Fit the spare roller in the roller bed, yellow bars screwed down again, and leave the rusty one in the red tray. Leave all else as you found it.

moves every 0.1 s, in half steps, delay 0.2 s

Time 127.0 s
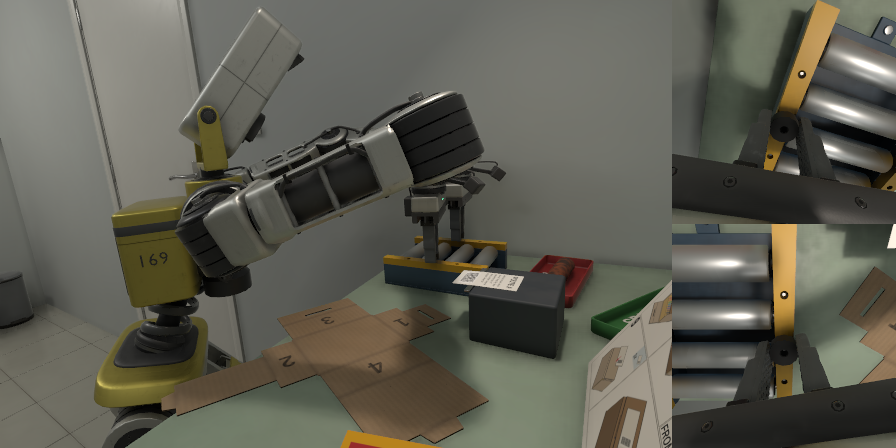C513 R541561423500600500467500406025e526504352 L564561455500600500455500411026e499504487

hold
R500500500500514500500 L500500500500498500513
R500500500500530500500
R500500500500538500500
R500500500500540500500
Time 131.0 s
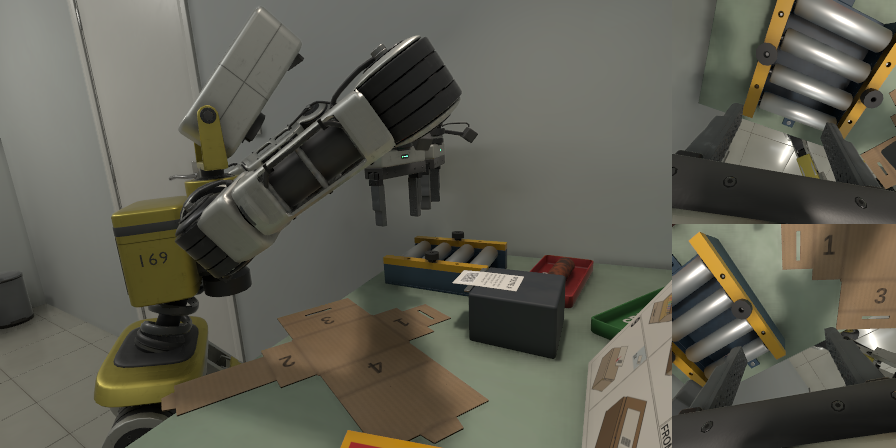C513 R524539420501600500420500440080e518490349 L547539453501600500456500410080e489487496

hold
hold
hold
hold
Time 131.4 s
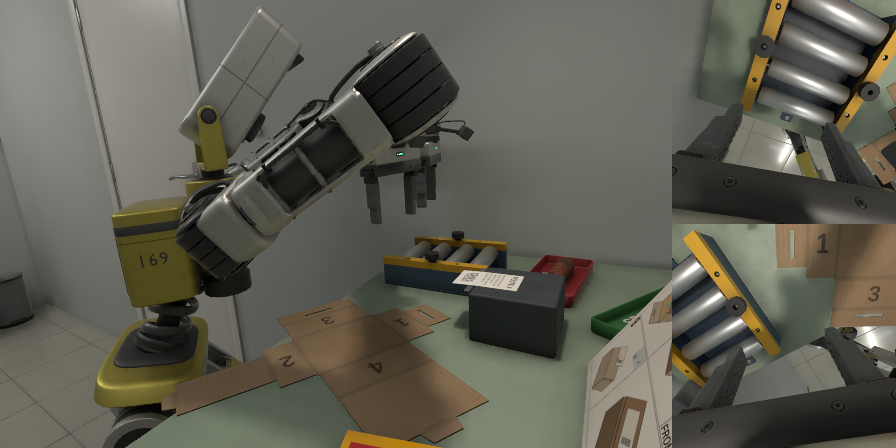C513 R523539420500600500420500440080e518490349 L546539453500600500456500410080e489487496

hold
hold
hold
hold
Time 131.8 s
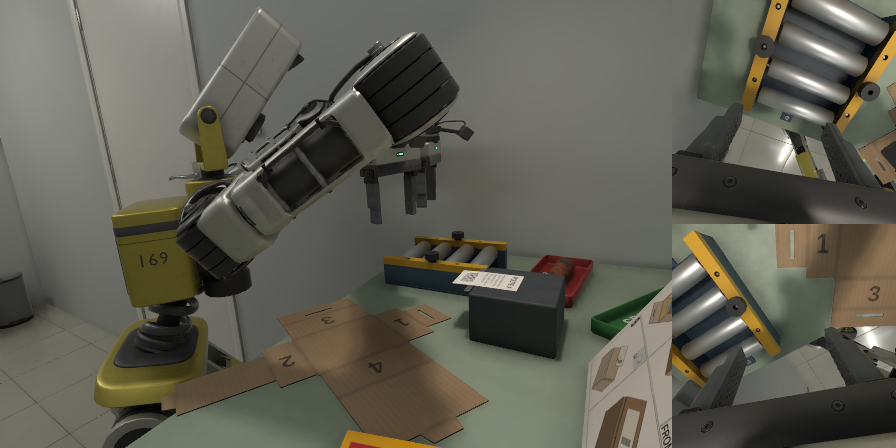C513 R524539420500600500420500440080e518490349 L546539453500600500456500410080e489487496

hold
hold
hold
hold
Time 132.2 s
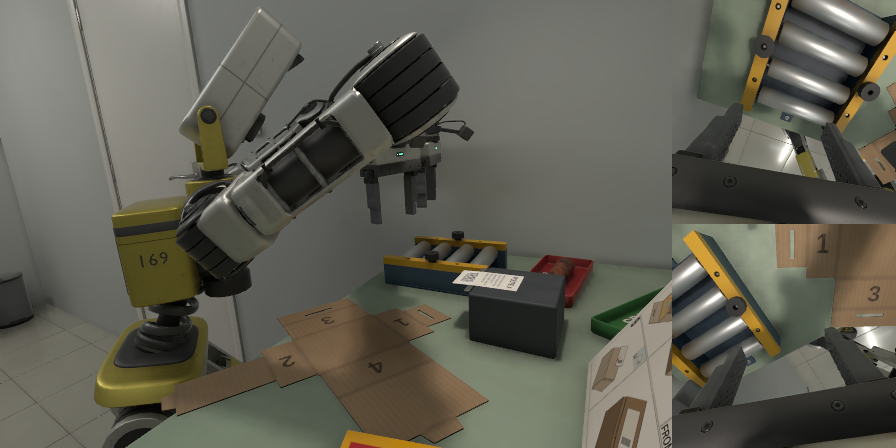C513 R524539420500600500420500440080e518490349 L546539453500600500456500410080e489487496

done
